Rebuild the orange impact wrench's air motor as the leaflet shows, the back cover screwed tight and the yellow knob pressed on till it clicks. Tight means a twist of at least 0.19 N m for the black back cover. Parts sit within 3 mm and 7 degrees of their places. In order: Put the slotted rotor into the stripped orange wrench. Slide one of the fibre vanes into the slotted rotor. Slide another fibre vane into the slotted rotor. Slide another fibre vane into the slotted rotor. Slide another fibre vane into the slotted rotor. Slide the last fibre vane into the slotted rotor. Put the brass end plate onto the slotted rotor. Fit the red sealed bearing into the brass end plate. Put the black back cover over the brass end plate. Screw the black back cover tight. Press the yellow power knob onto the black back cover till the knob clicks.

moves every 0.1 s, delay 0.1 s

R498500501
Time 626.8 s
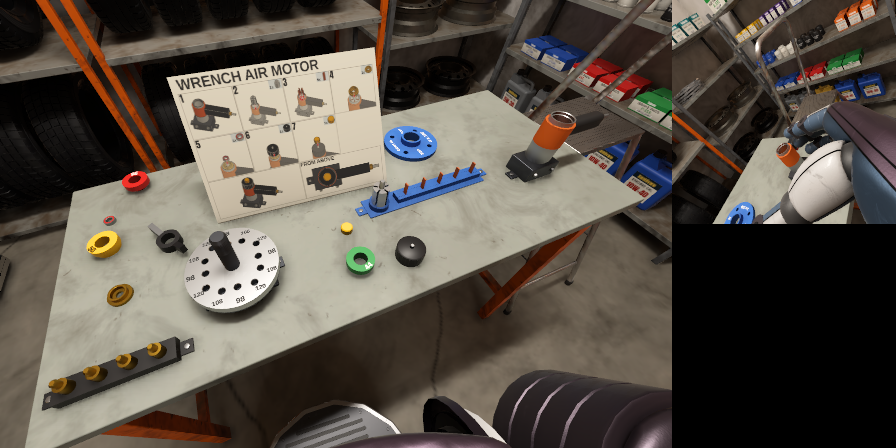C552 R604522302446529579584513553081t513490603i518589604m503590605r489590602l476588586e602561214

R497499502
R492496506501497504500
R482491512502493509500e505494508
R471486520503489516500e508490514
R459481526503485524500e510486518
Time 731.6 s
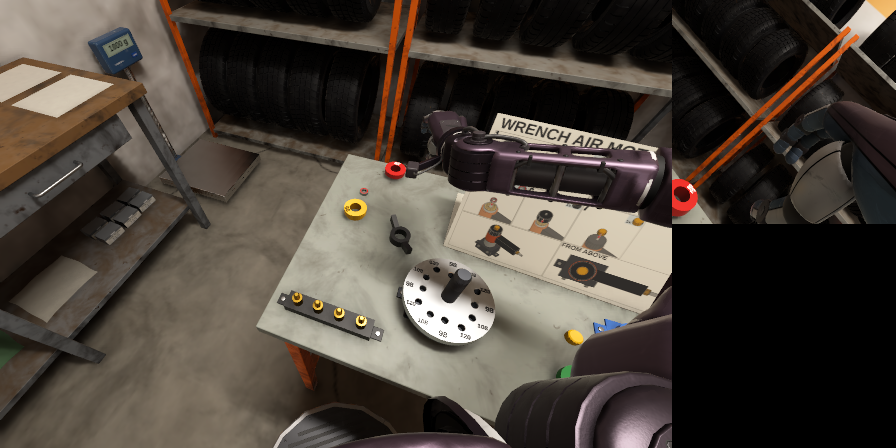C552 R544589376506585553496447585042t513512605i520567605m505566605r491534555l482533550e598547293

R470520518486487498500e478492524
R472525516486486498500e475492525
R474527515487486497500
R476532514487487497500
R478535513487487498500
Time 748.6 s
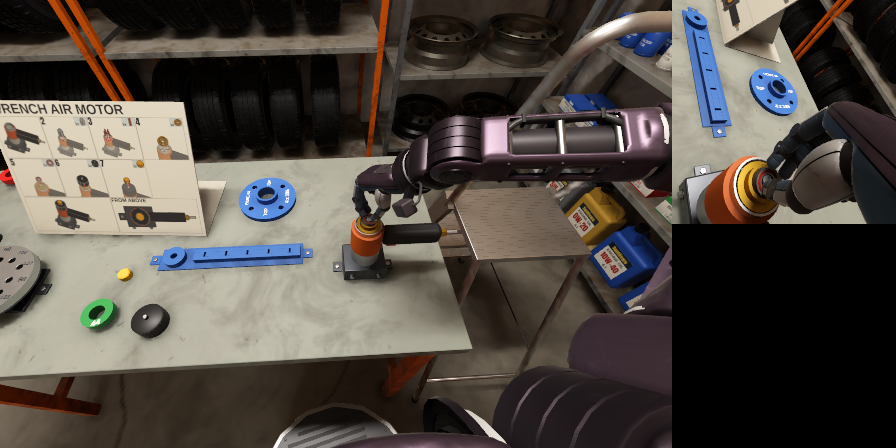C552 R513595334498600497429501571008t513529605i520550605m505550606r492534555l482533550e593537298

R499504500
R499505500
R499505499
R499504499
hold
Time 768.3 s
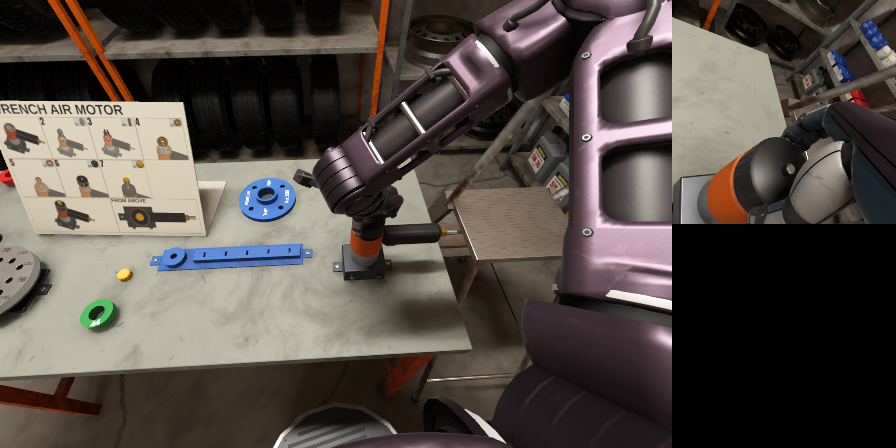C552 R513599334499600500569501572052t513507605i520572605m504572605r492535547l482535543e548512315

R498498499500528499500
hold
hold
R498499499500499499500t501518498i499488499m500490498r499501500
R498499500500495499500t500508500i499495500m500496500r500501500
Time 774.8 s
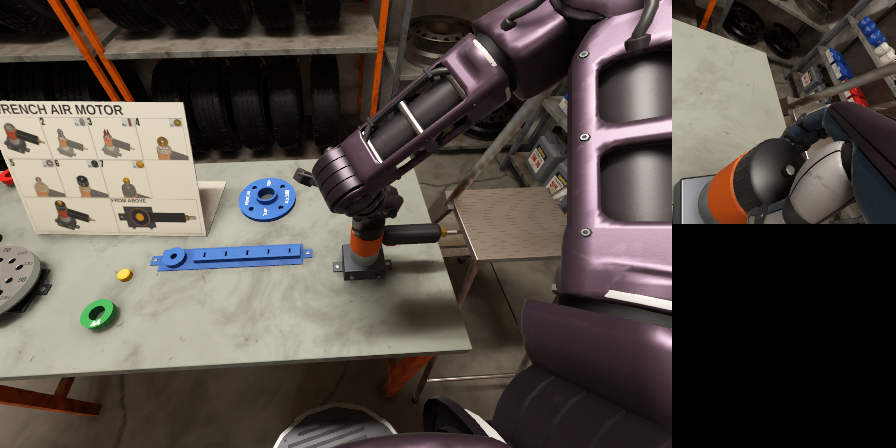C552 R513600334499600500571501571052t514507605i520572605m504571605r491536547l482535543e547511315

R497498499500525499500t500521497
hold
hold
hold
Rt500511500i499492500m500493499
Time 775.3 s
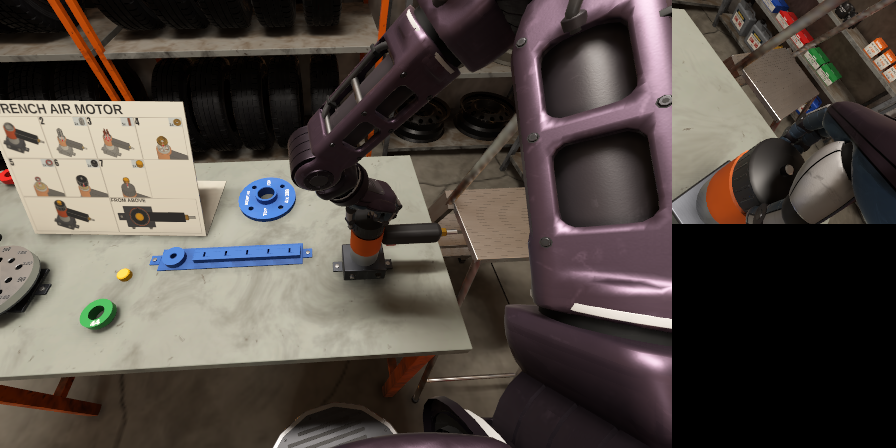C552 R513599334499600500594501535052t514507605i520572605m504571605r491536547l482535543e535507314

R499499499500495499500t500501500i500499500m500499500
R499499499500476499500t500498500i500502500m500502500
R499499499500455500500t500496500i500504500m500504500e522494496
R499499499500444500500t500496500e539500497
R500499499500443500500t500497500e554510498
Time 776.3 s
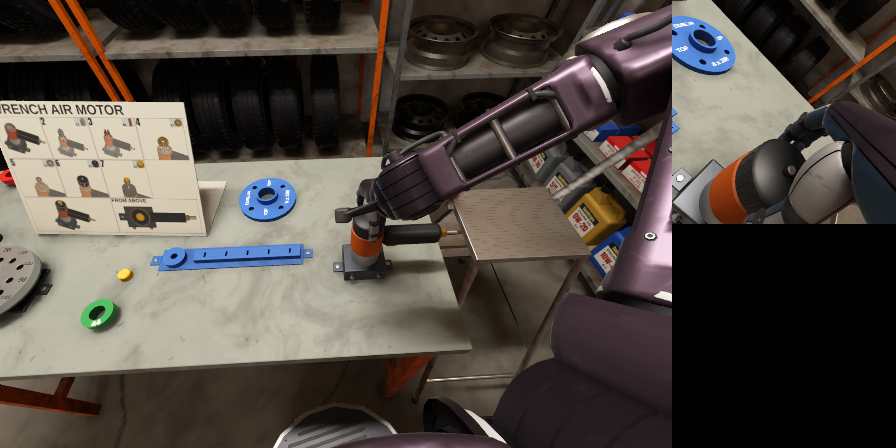C552 R513599334500600499476501597062t513502605i520577605m505577605r491535550l481534546e572516308

R500500500500454500500t499500500r500498503
R499500500500458500500r500499503l500500502
R499499501500462501500
R499499501500466501500l500500501e508511496
R499499501500467500500r500501501e507517500
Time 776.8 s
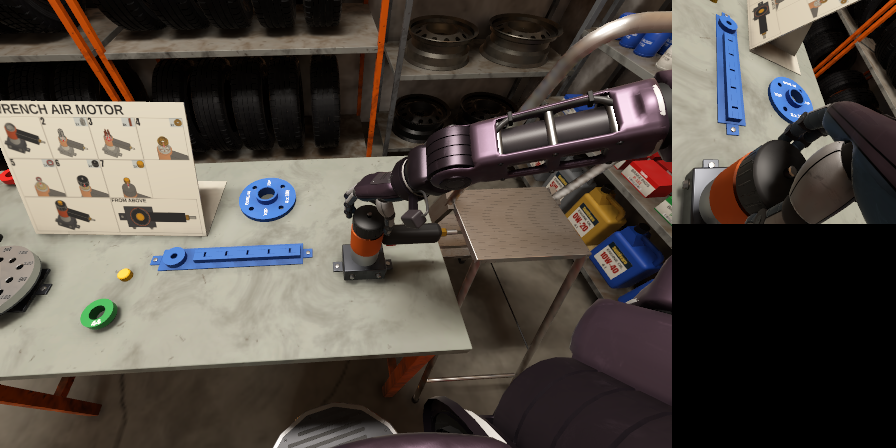C552 R513599334500600500415500553062t513502605i520577605m505577605r492533554l482533549e588525300

R499500500501464500500e506526503
R499500499500461500500e502531507
R499500499500458500500r500500501
R499500499500452500500
R499500499500445501500
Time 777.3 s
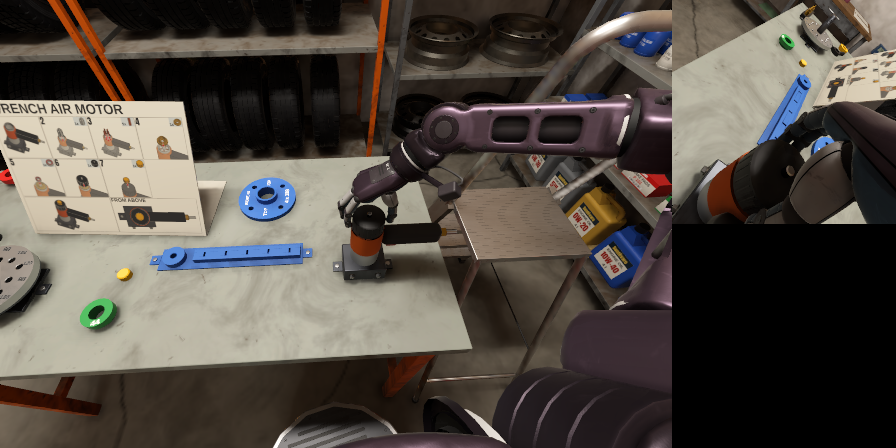C552 R513599334501600500401501488062t513502605i520577605m505577605r492534555l482533550e588536303

R498500499500442501500e467506527
R498500499500443500500e461499527
R498500499500446499500e457487524
R498500498500449499500e449468520
R500499499501463499500e455461512
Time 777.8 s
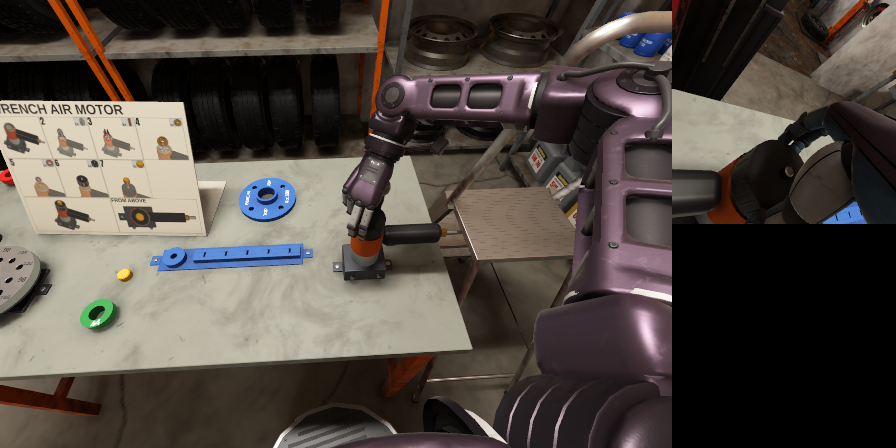C552 R513599334499600499455499411062t513502605i520577605m505577605r492534556l482533550e572538315

R501498500501483499500
hold
hold
hold
hold
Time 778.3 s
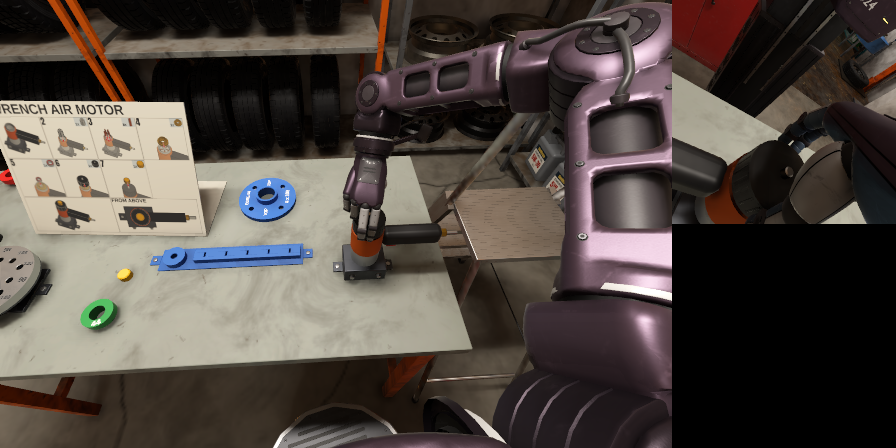C552 R513599334499600500478499403063t513502605i520577605m505577605r492534556l482533550e560528319

Rt500499500i500499500m500499500
Rt500503500i500495500m500495500
hold
R499500499500501500500i500495500m500495500
R499500499500502500500t500503500i500495500m500495500
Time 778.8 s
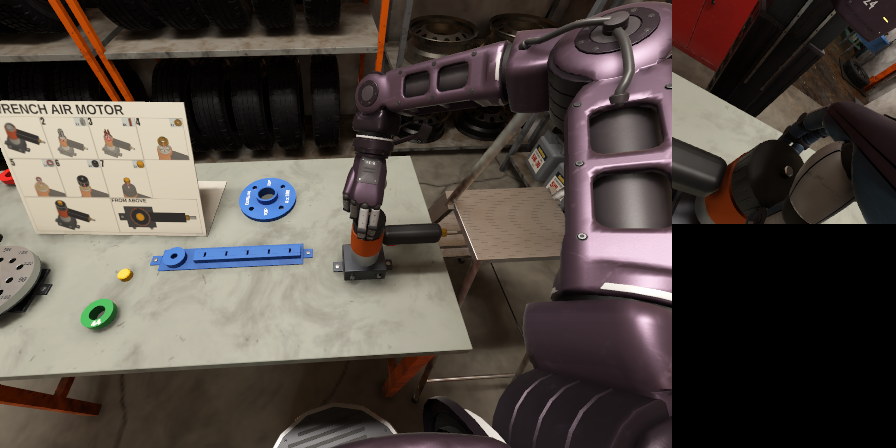C552 R513599334500600500478500403057t513504605i520573605m505573606r492534556l482533550e560528319

R499500499500503500500t500498500i501500500m500498500
R499499499501504500500t500507500i500497500m500497499r500500499
R499499499500509500500t501516500i499493500m500494499r500500497l500500498
R500500499500516500500t502523498i498489499m500490498l501500498e515504495
R500500499500532500500t502521498e531514490
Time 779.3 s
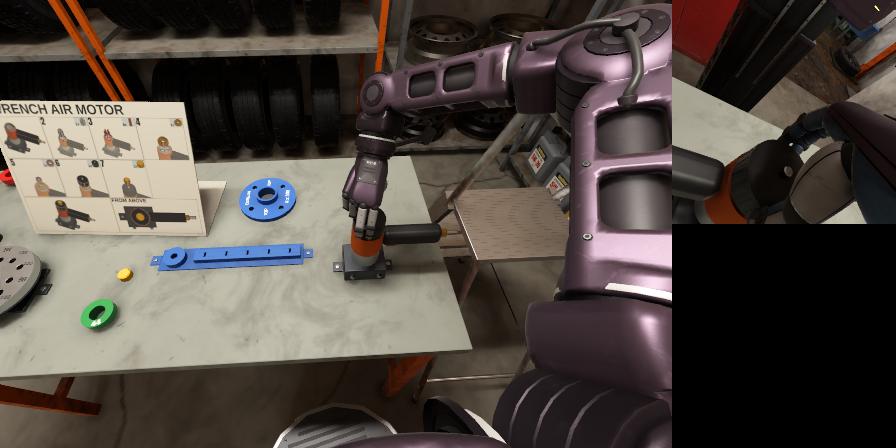C552 R513599334500600500467500406053t512505605i520571605m505571605r492534554l482533549e562528318

R500500498500546500500t502521497i499488499m500489498r500500498l501501498e546522482
R500500498500554500500r500500498e550525476
R500499499500556500500r500500498l500500498
R500499499500556500500t504521498r500500498l500500498
R500499499500555500500e530501474
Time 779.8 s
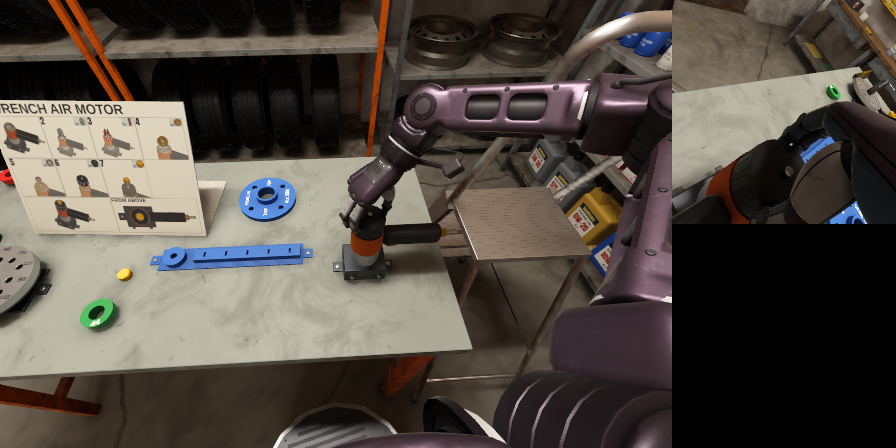C552 R513599334501600500407500462052t511506604i520571605m505571605r492533551l482534546e581536309

R500500498500549500500r500500498l500500498
R500500498501544500500
R499500497500540500500e512500488
R499499497500540500500r500501499l500501499e510513492
R499500497500541500500e506520497
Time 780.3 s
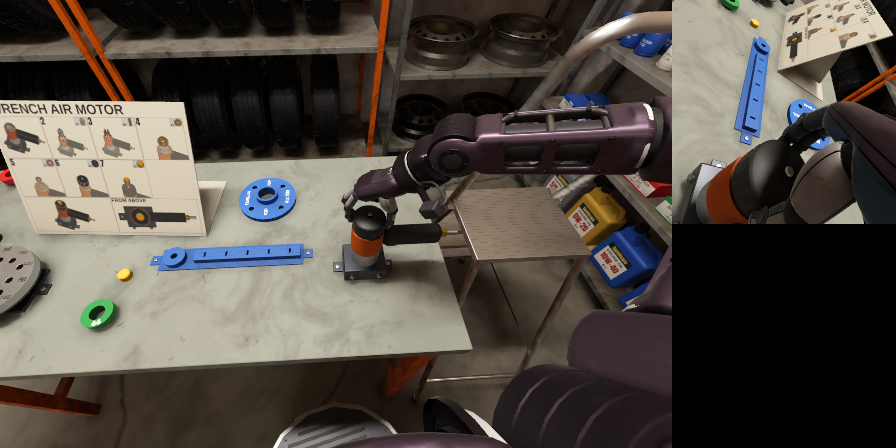C552 R513599334500600499409500542052t511506605i520571605m505571605r492533549l482534544e592535299

R499500497500545499500
R499499497501550499500t506521498r500501499
R499499498501554499500
R498499497500556500500e461485532
R496500497500555500500e442455535
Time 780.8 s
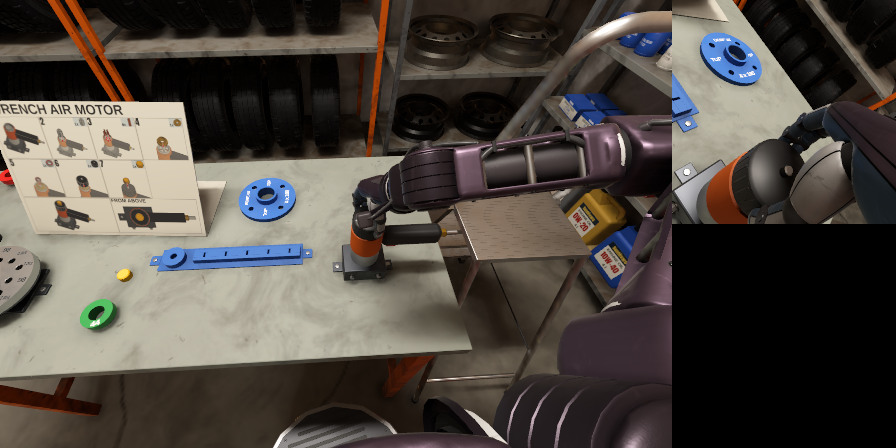C552 R513599334499600499472501596052t513507605i520572605m505571605r492535547l482535543e588541303

R497500497500554498500t504520498r499501499e425433529
R498499498500554497500e419435518
R499499498500555497500e423449507
R499499498500556498500e427459499
R499499498500556498500e434468493
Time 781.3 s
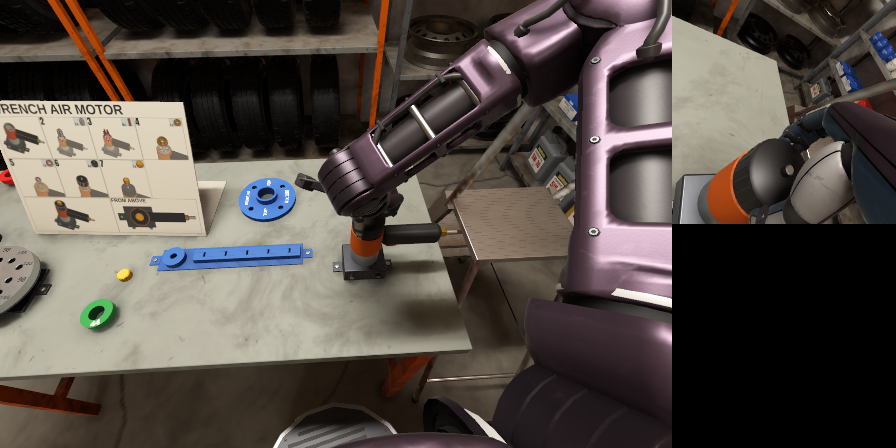C552 R513599334499600500564501577052t512507605i520572605m505572605r491536547l482535543e554515316

R498498499500547499500e452481493
R498498499500525499500
R498498499500508500500
hold
hold
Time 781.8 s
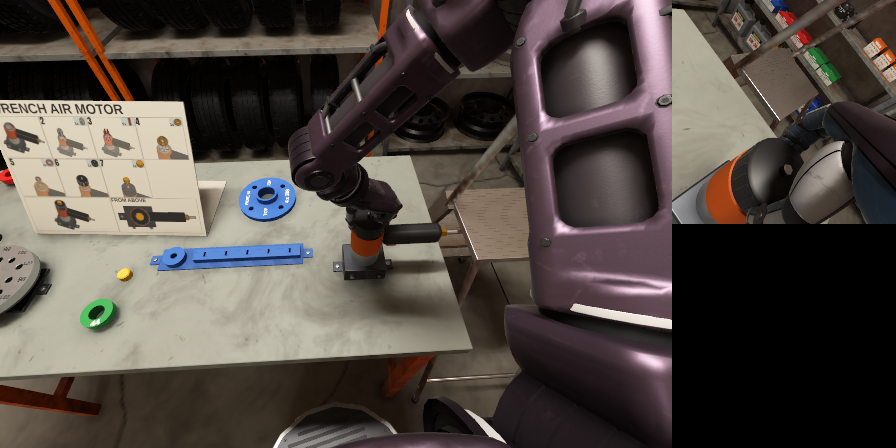C552 R513599334499600500594501535052t514507605i520572605m505571605r491536547l482535543e535507314

R498499500500499499500t501511499i499493500m500493499
R498499500500494499500t500501500i500499500m500499500
R499498500500476499500t500498500i500502500m500502500
R499499500500456500500t500496500i500504500m500504500e523495496
R499499499500444500500t500496500e540501498
R500499499500442500500e555510498
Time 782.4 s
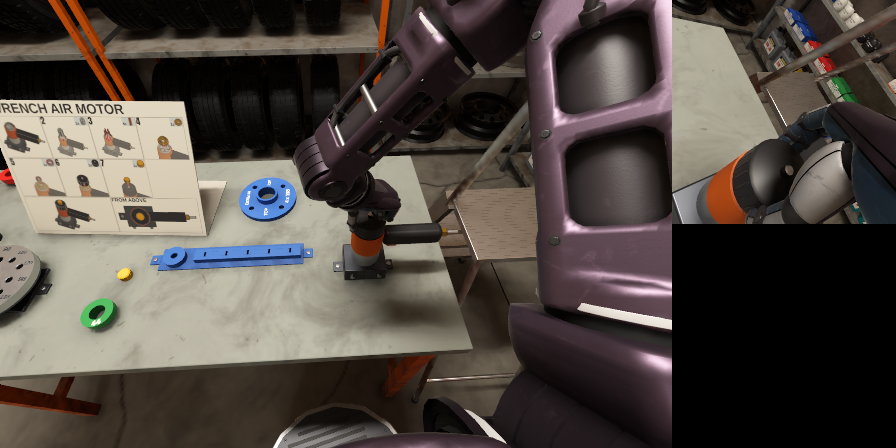C552 R514599334500600500578500563057t514505605i520575605m505574605r491536547l482535543e539505313

R500499499500442500500e566520495
R500500499501443500500m500501500r500500501l500500501e574529489
R499500499501442500500t499500500r500499503l500499503e575534481
R500499499501443500500r500498506e568534474
R500499499500447500500l501499504
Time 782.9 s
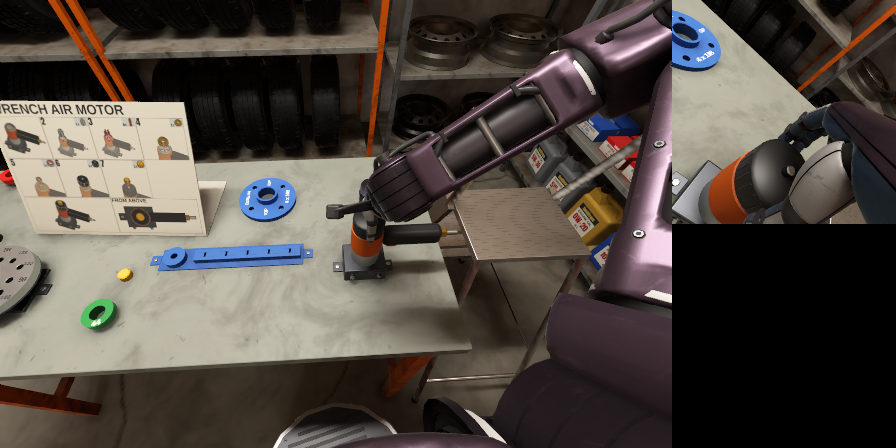C552 R513599334500600499487501599062t514502605i520577605m505577605r491535548l481535544e571516309

R500500500500453500500r500500502l500500503
R499500500500458500500r500500502
R499500501500463501500l500500501
R499499501500467501500l501500501e509511496
R499499501500468501500r500500502e508517499
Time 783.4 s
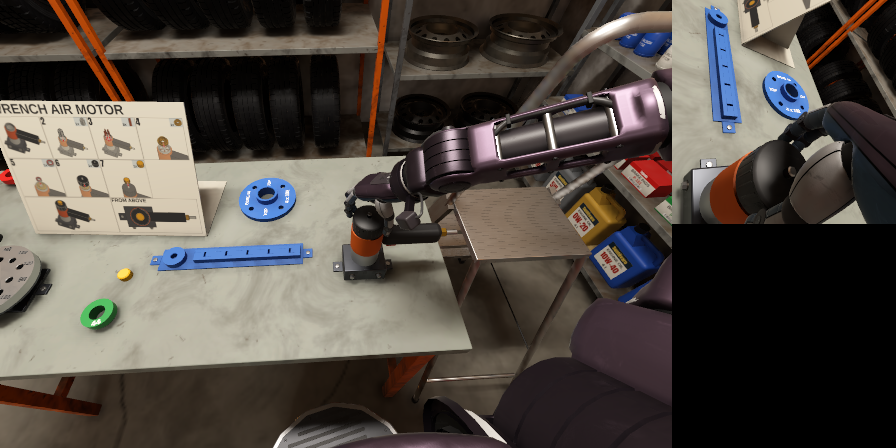C552 R513599334501600499419501558062t513502605i520577605m505577605r491534553l481534548e588525300

R499500500501465500500e507525502
R499500500500462500500l500499501e502531507
R499500499500458500500
R499500499500452500500
R499500499500446500500
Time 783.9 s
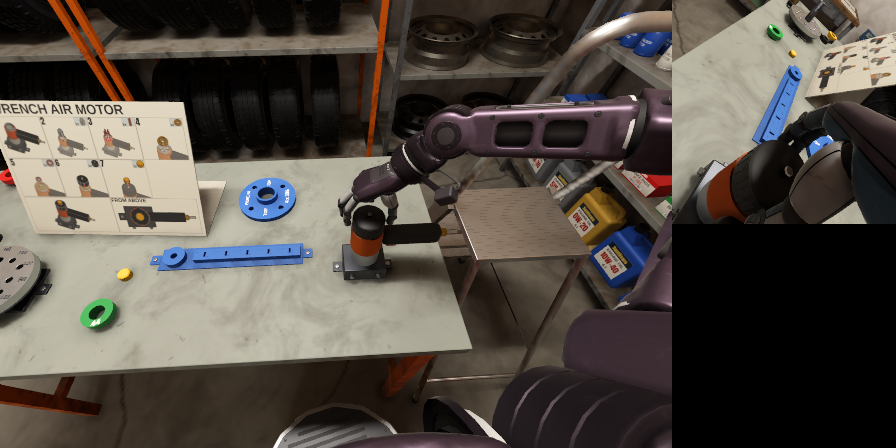C552 R513599334501600500400501498062t513502605i520577605m505577605r491534555l482533550e589536302

R498500499500443501500e467505527
R498500499500443501500
R498500498500444500500e457491525
R498500498500448499500e448468521
R499499499501462499500e453459513
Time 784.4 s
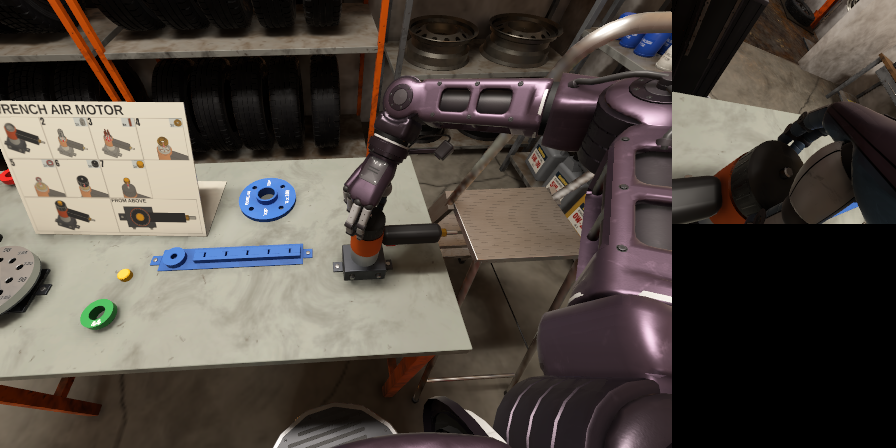C552 R513599334499600499446499416062t513502605i520577605m505577605r491534555l482533550e572538315

R501498500501481499500
R502499500501494499500
hold
hold
hold
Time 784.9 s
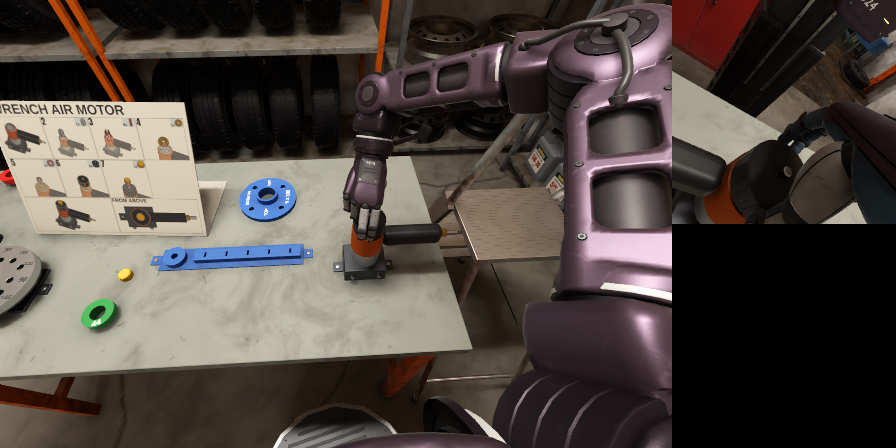C552 R513599334499600500478499402063t513502605i520577605m505577605r491534555l482533550e560529319

hold
R499499498t500504500i500495500m500495500
R500499498500501500500
R500500499500502500500t500504500i500495500m500495500
R499500499500502500500t500499500i500495500m500495500
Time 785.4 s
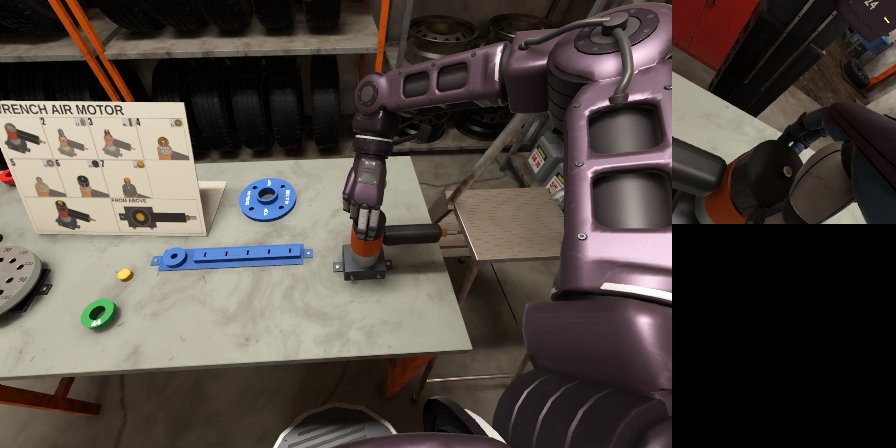C552 R513599334500600500478500402057t513504605i520573605m505573605r491534555l482533550e561528319

R499499499500503500500t500501500i500499500m500499500
R499499499500504500500t501509500i499496500m500496499r500500499
R499500499500509500500t501519499i499493500m500493499r500500497l501500498
R499500499500516499500t502523498i499490499m500490498e515505495
R499500499501532499500i499490499e531512489
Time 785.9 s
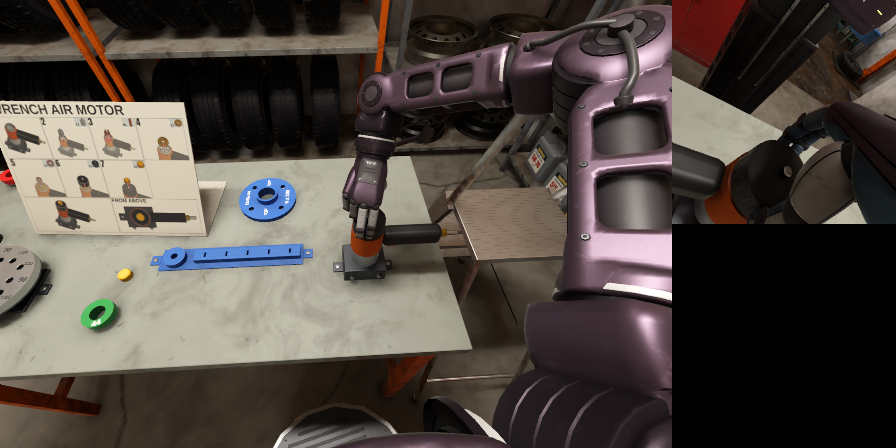C552 R513599334500600499470499405054t512505605i520571605m505571605r491534554l482533549e562529318

R500500498501547500500t502522497i499488499m500488498r500500498l501500498e547521481
R500499498500554501500m500489498r500500498e551523475
R500499499500556501500t502523497r500500498l500500498
R500499499500556500500r500500498l500500498e537506472
R500499498500556500500
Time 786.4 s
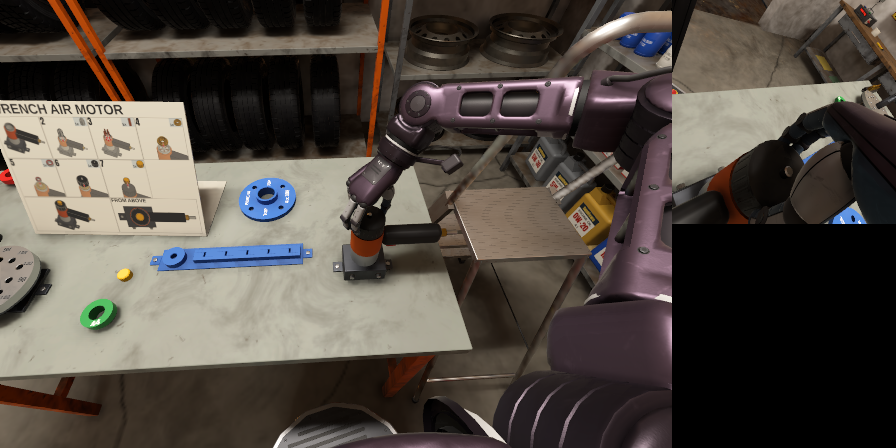C552 R513599334500600500412500453052t512506604i520571605m505571605r492533551l482533546e581536309

R500500498500550500500r500501498l500501498
R499500498500543500500e516497484
R499499498500540500500e513507488
R499500498500541500500e511516492
R499500498500541500500t505522498r500501499l500501499e504519498
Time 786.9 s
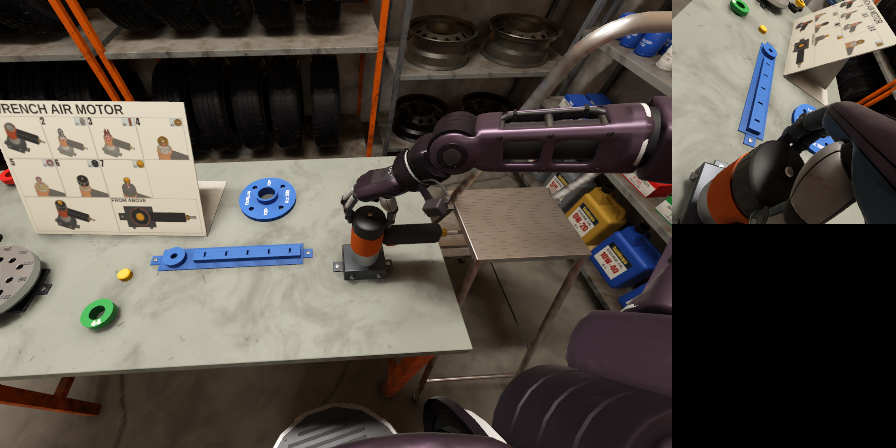C552 R513599334500600499407500536052t511506604i520571605m505571605r492534549l482534544e592536299

R499499498501534500500
R499499498501518500500e500509501
R499499498
Rm499488498r500501499
hold
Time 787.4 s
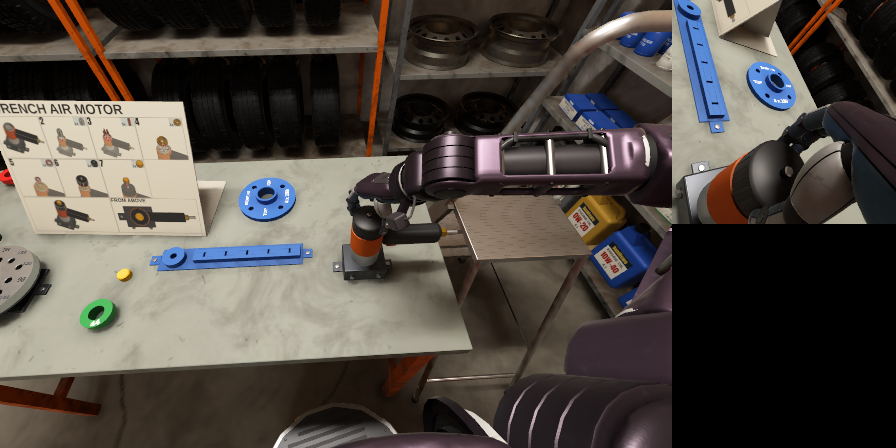C552 R513599334499600500432499573052t512506605i520571605m505571605r492535548l482535543e593542298

R499499498500501499500
R499499498500507499500
R499499498501513499500
R499499498501517499500
R499499498500518499500
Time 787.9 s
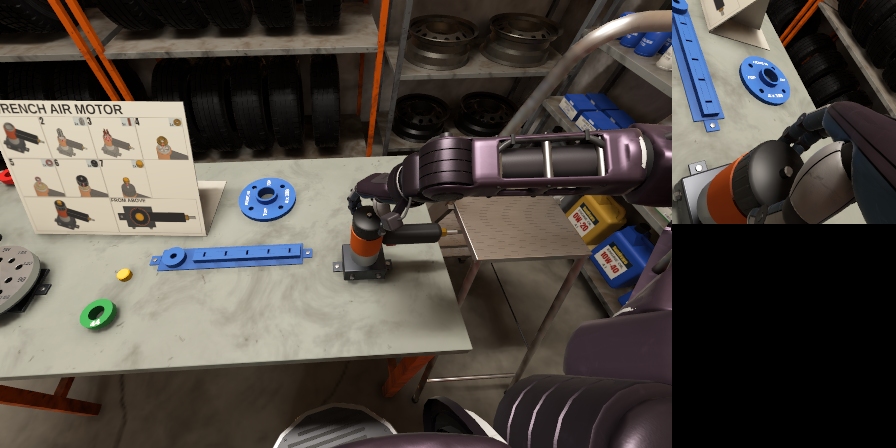C552 R513599334499600500439500580052t513506605i520571605m504571605r492536547l482535543e592542299

R499499498500518499500
R499499498500518499500
R498499498500518499500
R498499498500518499500
R499499498500518499500e485492512
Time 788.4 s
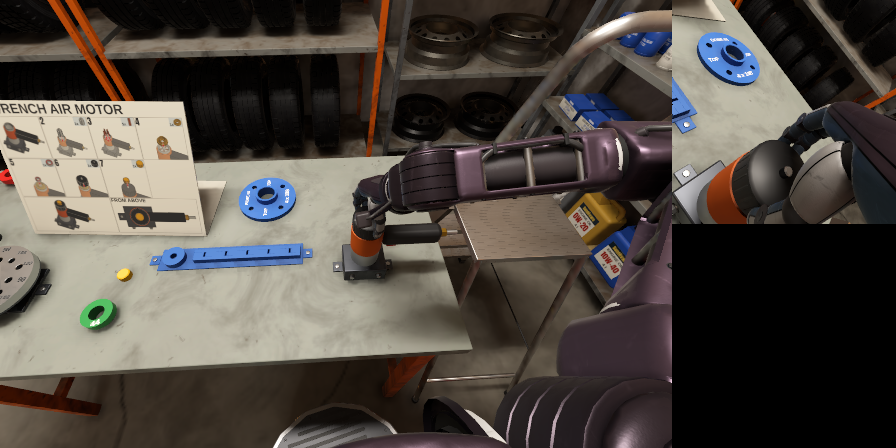C552 R513599334499600500468500595052t513506605i520571605m504571605r492536547l482535543e588543304

R498499498500519499500e484487513
R498499498500519499500e481482513
R498499498500518499500e475473513
R499499498500518499500e473465511
R499499498500519499500e470465510
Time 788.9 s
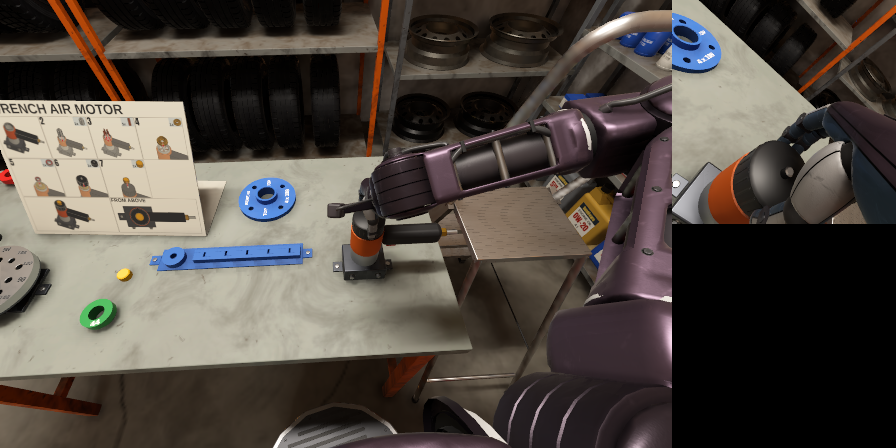C552 R513599334499600500500500600052t510507605i520571605m505572605r492536547l482535543e579536310

R500499498500519498500e469469508
R500499498500518498500t509521498e470473506
R500499498500514499500e478481503
R500499498500510499500
R500499498500508499500t511521498i497487499m500486498e488492502
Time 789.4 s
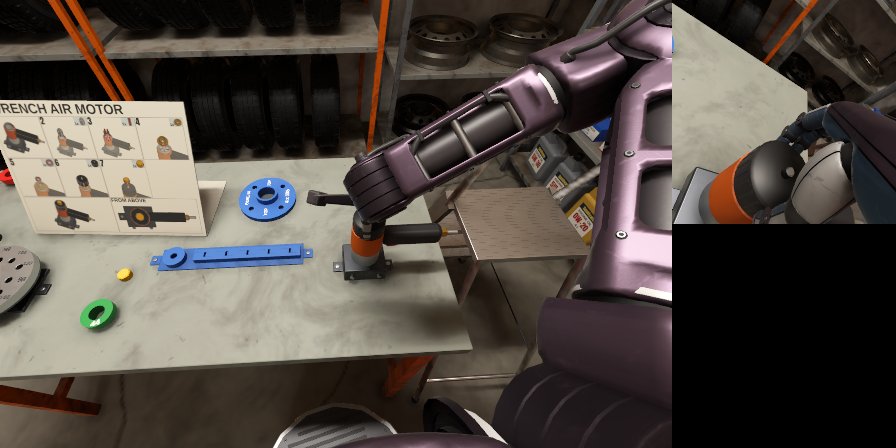C552 R513599334499600500529500596052t509507604i521571605m505572605r492536547l482535543e565521314

R500499498500508498500
R500498498500507498500e489493501
R499499498500507499500t511521498
R499499498500500500500
Rt513521497
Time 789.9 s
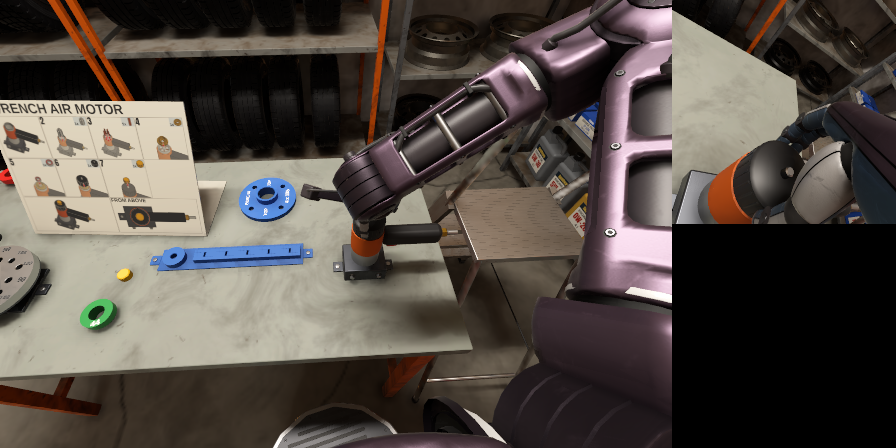C552 R513599334499600500539500592052t509507605i521571605m506573605r492536547l482535543e561518315

R500499498
hold
hold
R499498498t510517498i497490499m499489498
R499495498t504506500i499496500m499496500e497492498
R498484498t500499500i500501500m500501500e494478492
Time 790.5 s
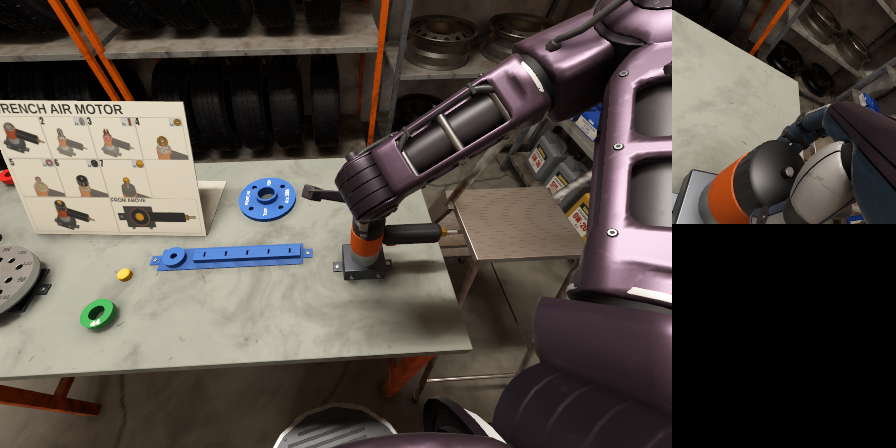C552 R513599334499600500537500593052t511507605i521571605m506573605r492536547l482535543e562519315

R495474499501500500500t500497500i500503500m500503500e491466486
R481471500505497502500t499497500i500503500m501503500e484471489
R465478502508495504500i500503500m500502500r500499502l500500501e476484498
R453485505510493506500t500498500r500499503l500499503e469494505
R448489506511492507500t501499500i499501500r500497504l501498504e465498507
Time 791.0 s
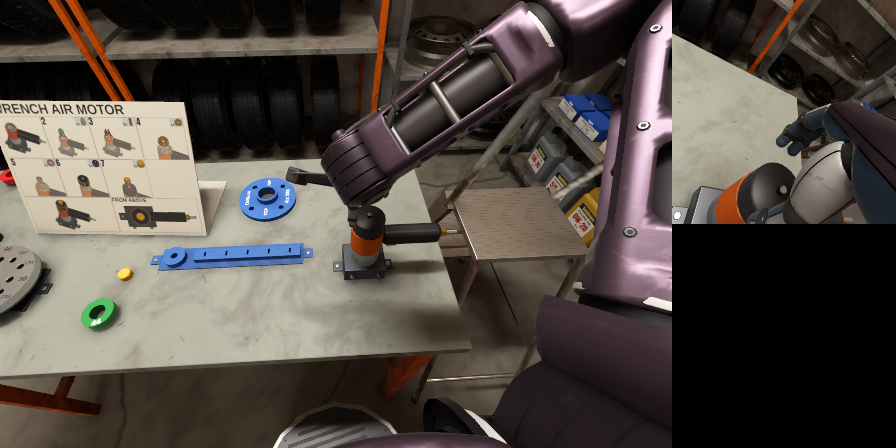C552 R506589335496600506533496594059t512504605i521575605m506576606r492536547l482535543e555507312

R448490505512492508500r500499505l501499504e460494504
R448491504512491508500l500500503e457492500
R448493503512491508500r500501503l500500502e459498500
R447495504512491508500r500500502e463509504
R448497505512492508500l500500501e467517507
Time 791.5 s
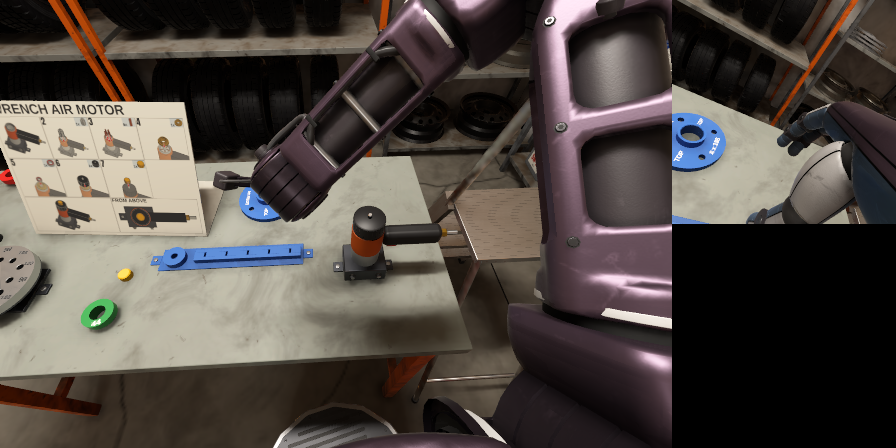C552 R479584339481595524521480596060t512503605i520576605m505576606r492534553l482533548e534505313

R447499505512492508500r500500501l500500501e467519507
R447501505512491508500e465519504
R447502505512491509500e464520502
R448503505512492508500e465521500
R448503505512492508500e469529502
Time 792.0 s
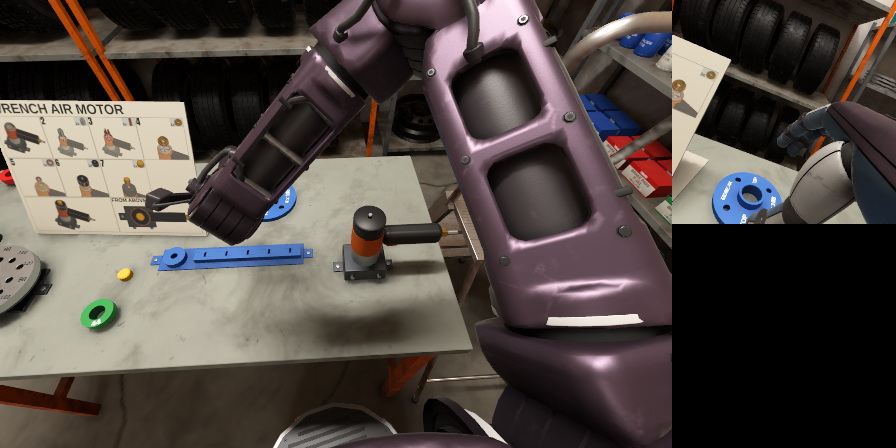C552 R451584342463585539510463592060t512503605i520576605m505576606r492534555l482533549e516514315

R447503505512491508500e478540507
R450503505512491508500e483546508
R459503505510493507500e487543506
R471502504508495505500e491532503
R485501501e495518501
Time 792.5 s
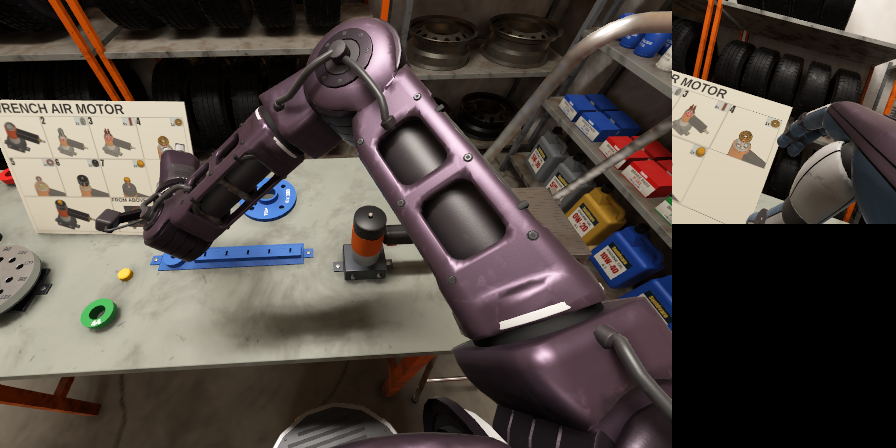C552 R425585345447571547504446584060t512503605i520576605m505576606r492534555l482533549e504532317

R495500500
hold
hold
hold
hold
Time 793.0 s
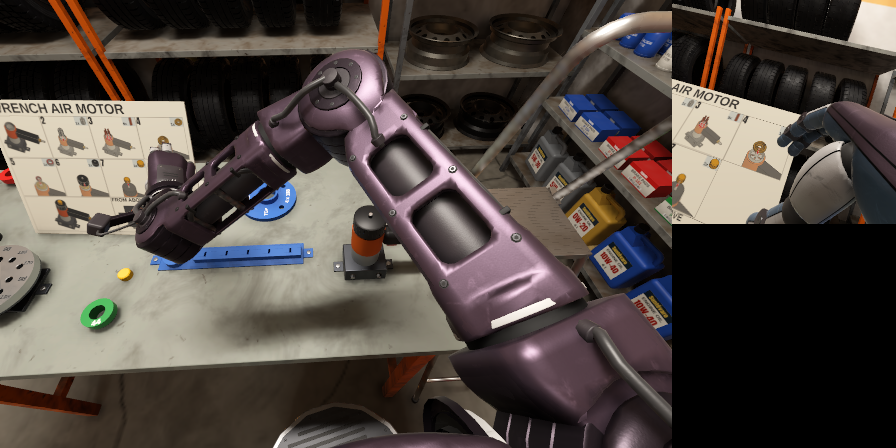C552 R421585346445568549503443582060t512503605i520576605m505576606r492534555l482533549e503537318

R501500500
R502500500
hold
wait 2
B500501500
B499508500
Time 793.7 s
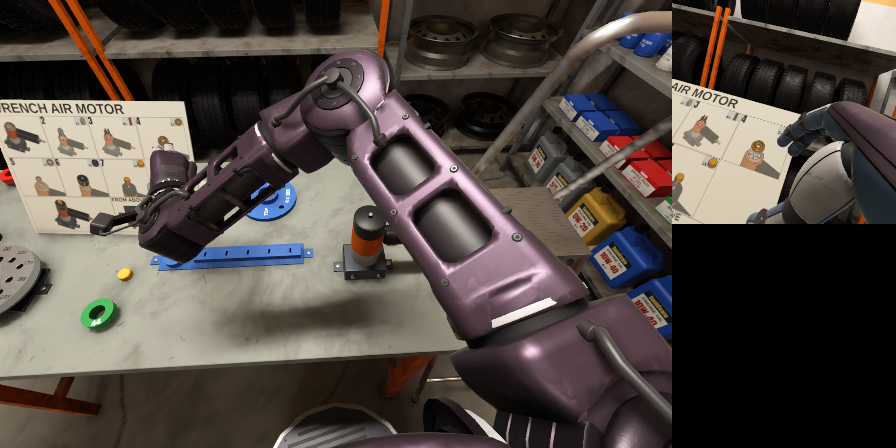C552 R422585347445568549503443582060t512503605i520576605m505576606r492534555l482533549e503537318

B497521500
B494536499
B492548499
B491555499
B491558499
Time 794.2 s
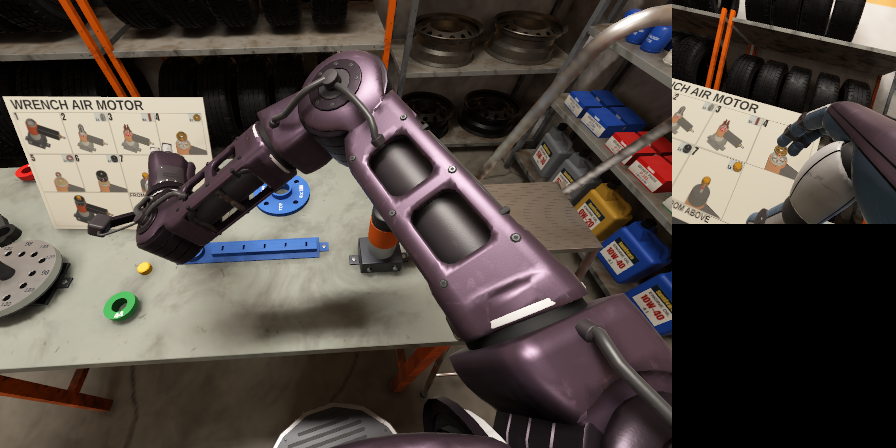C552 R421585346445568549503443582060t512503605i520576605m505576606r492534555l482533549e502537317

B492553499
R502500501500500501500 B493546499
B494535499
B497520499
hold
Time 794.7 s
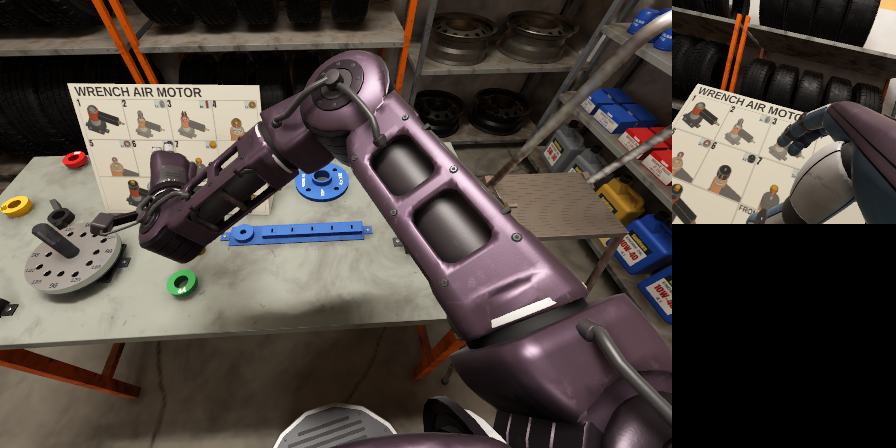C552 R422585347445568549503443582060t512503605i520576605m505576606r492534555l482533549e504537318

hold
hold
hold
hold
hold
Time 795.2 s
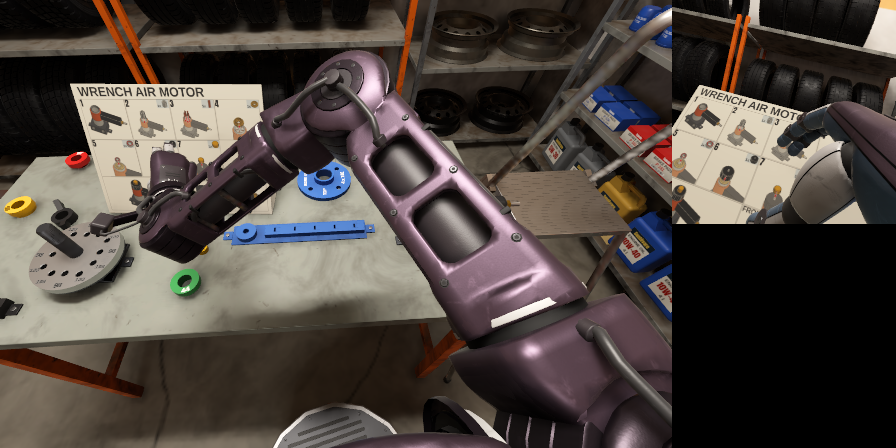C552 R422585347444567549504443582060t512503605i520576605m505576606r492534555l482533549e503537318

hold
R501499499
hold
hold
R499507499498497496500e504507503
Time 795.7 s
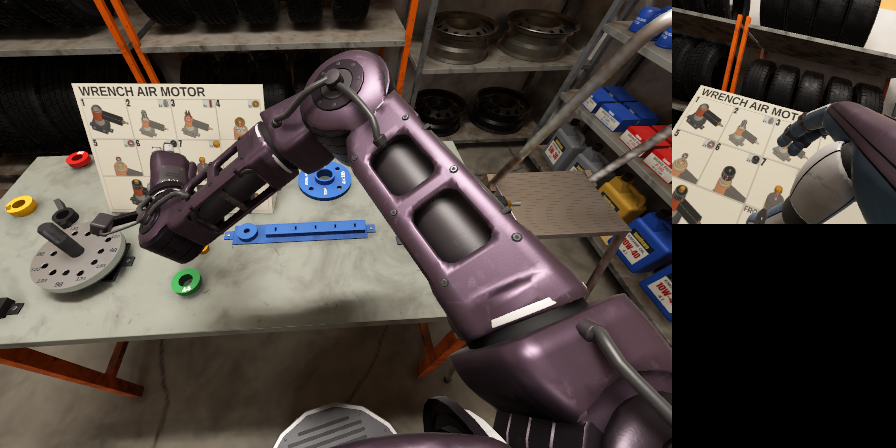C552 R422585346444567549504443582060t512503605i520576605m505576606r492534555l482533549e503537318

R499515499496494492500e508511505
R500522500494492488500e510514506
R500525500494491486500e509513505
R499526500493490485500
R498527499493490485500e504510502
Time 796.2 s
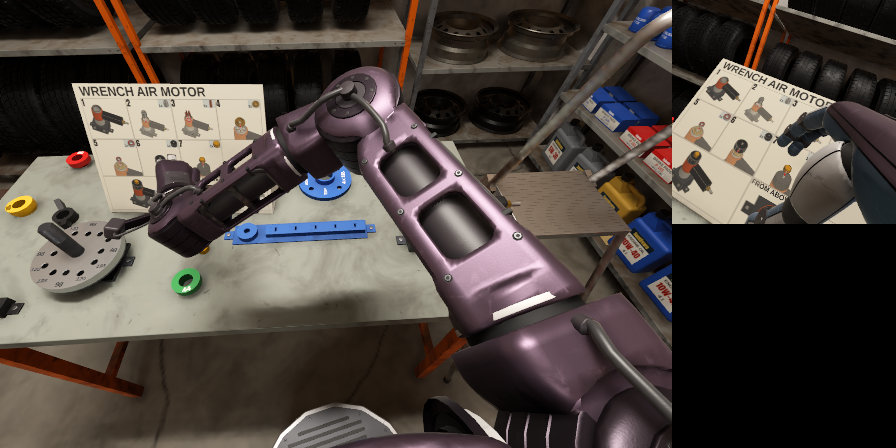C552 R422594346451579538487450586060t512503605i520576605m505576606r492534555l482533549e506542320

R498527499493490485500e501511501
R498527500493490485500e497509501
R498526500493490485500e497510499
R498528499493490484500e496516498
R498527499493490485500e497522498
